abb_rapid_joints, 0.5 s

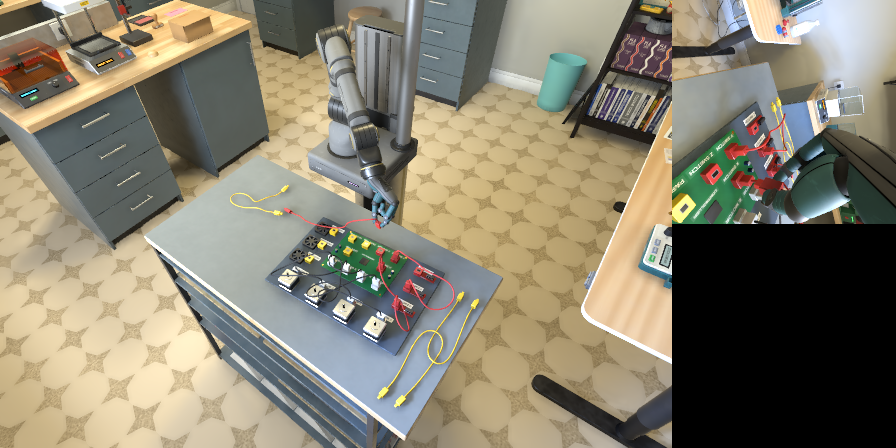R joints -2 14 47 109 -3 17 -53, 397 367 991, 48 0 -88, -1 100 -1, 3, tips 14 28 104, 13 51 105, 5 38 53. Torso joints 507. Base. Camera 1003 756 1758, -51 -45 -73, -62 78 -5
MoveAbsJ [-2.4,13.6,47.2,108.7,-3.0,17.3,-53.0], vmax, fine, tool0;
g_MoveTo 3.4;
Set_thumb [13.9,28.4,104.4];
Set_index [13.3,50.6,105.2];
Set_middle [5.5,38.2,52.6];
Set_torso [506.7];
Set_base [0.0,0.0,0.0];

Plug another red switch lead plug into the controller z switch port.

MoveAbsJ [-10.4,16.8,40.0,113.1,-10.5,5.8,-51.6], vmax, fine, tool0;
g_MoveTo 0.0;
Set_thumb [14.6,37.4,101.5];
Set_index [14.7,41.5,102.3];
Set_middle [5.4,38.2,52.6];
Set_base [0.0,-0.1,0.0];
